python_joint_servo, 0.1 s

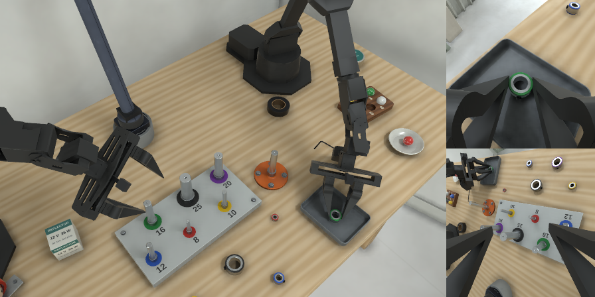R joints 53 -10 110 7 43 -143, 300 -122 215, 29 52 -80, 30 -85 -44, 66. L joints 21 23 112 77 23 79, 499 216 21, 40 -57 -72, -81 -59 1, 27. Camera 668 -260 807, -47 40 -79, 65 76 0
right.servo_j([0.927, -0.172, 1.928, 0.122, 0.756, -2.504])
right.gripper.move(0.066)
left.servo_j([0.370, 0.400, 1.962, 1.342, 0.403, 1.386])
left.gripper.move(0.027)

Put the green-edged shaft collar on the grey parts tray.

left.servo_j([0.370, 0.406, 1.963, 1.372, 0.402, 1.359])
left.gripper.move(0.023)
